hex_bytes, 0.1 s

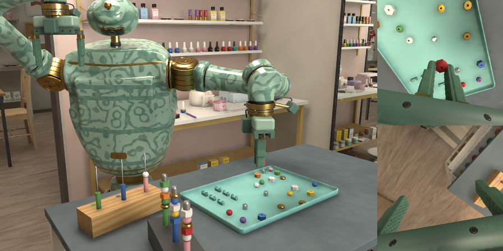R -355 56 1013, 0 100 0, 100 0 -9, 110. L 175 301 871, 1 100 1, -1 1 -100, 16. Base. Camera 410, 0 23 97, 100 1 0

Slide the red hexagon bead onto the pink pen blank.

8008008008008008000006E082A7A18027FE7C4FFF800800800
